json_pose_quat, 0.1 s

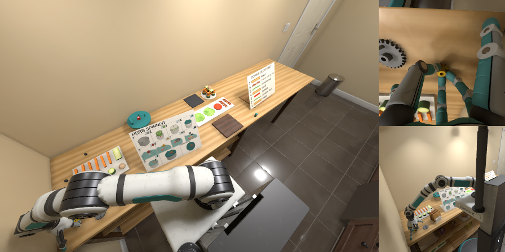R 388 609 872, 9 0 -100, 79 61 7, 16, tips 0 -17 147, 105 -34 136, 10 14 147, -8 12 147, -104 -34 137. Base. Camera 2 147 1739, 50 -36 -79, -59 -81 0
{"arm": {"position": [0.388, 0.609, 0.872], "rotation": [0.039, 0.439, 0.897, 0.021], "gripper": 0.016, "thumb": [0.000, -0.017, 0.147], "index": [0.105, -0.034, 0.136], "middle": [0.010, 0.014, 0.147], "ring": [-0.008, 0.012, 0.147], "little": [-0.104, -0.034, 0.137]}, "base": [0.000, 0.000, 0.000]}

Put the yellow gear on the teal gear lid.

{"arm": {"position": [0.388, 0.609, 0.876], "gripper": 0.000, "thumb": [0.000, -0.008, 0.142], "index": [0.099, -0.032, 0.140], "middle": [0.005, 0.007, 0.143], "ring": [-0.004, 0.006, 0.143], "little": [-0.098, -0.032, 0.141]}}
